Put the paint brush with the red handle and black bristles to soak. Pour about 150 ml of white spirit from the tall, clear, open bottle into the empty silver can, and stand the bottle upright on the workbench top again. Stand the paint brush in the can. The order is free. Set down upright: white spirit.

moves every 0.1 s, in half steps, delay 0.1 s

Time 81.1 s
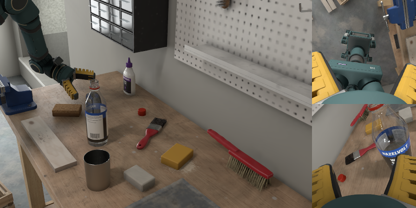C527 R436628540588533465454535418076e393542509 L296567555500600500600500506087e248515486

R552462528554508522500
R563470517553512524500
R570480512551514525500
R577488503550516527500
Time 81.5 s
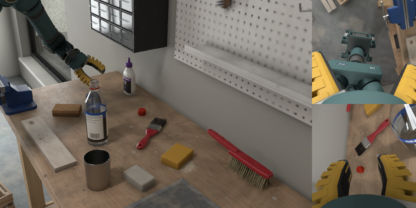C527 R446620546579556476443555439043e394534498 L296567555500600500600500506087e248515486

R582496496550518527500
R586506489549522529500
R585516483545522530500
R587526477542524531500
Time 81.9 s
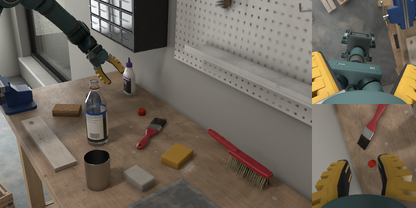C527 R465620545561579492423557473043e398533490 L296567555500600500600500506087e248515486

R582536473538524533500e555538470
R582548468538526535500
R578558463537528537500
R567568461533530539500
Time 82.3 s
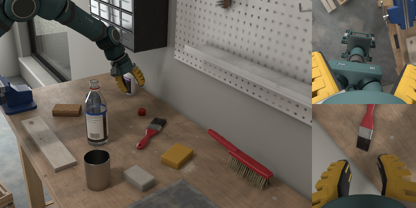C527 R482628540541591507409540503043e409541484 L296567555500600500600500506087e248515486

R556578458530530539500
R546590455527528540500
R533598455523526536500
R520596459516518525500
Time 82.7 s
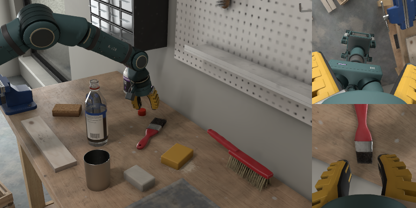C527 R492642532520596518404515525043e423557477 L296567555500600500600500506087e248515486

R509586466509512515500
R501562476
R500540484
R498520493
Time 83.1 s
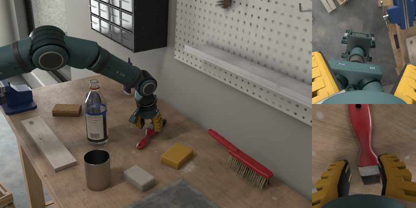C527 R495660524509597524406500535043e430570472 L297567555500600500600500506087e248515486

R498508499500500500500
hold
hold
R499508504500502500500
